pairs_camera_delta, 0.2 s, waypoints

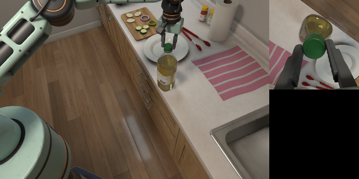R 140 -174 795, 5 68 73, -91 -27 31, 35. Camera 821, -9 -58 -81

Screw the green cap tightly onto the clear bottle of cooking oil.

position x=-1 y=+1 z=+1 rotation rx=+0.0 ry=+0.2 rz=+1.0 grip=+21
